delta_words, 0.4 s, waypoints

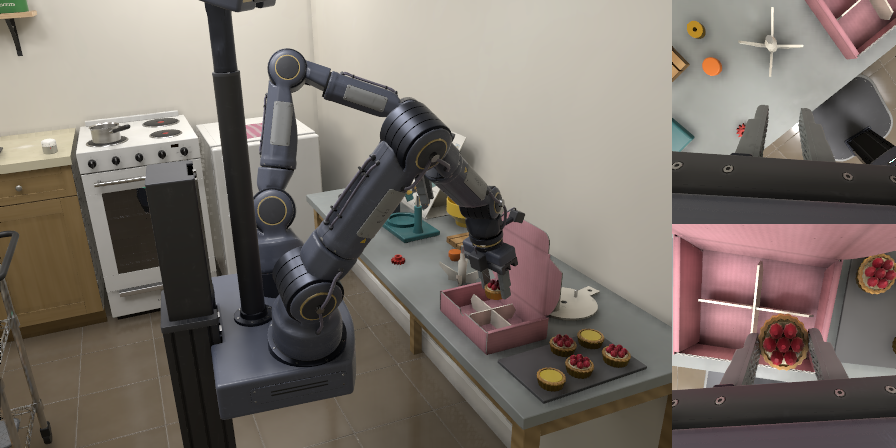R 319 660 1190, 22 97 13, 54 -1 -84, 47. L 205 544 1472, 19 98 -9, -43 0 -90, 30. Base. Camera 786, -2 38 92, 100 5 0

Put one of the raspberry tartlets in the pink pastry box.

R left 35 down 3 away 69 cw 13 close 4 L right 0 B500500500
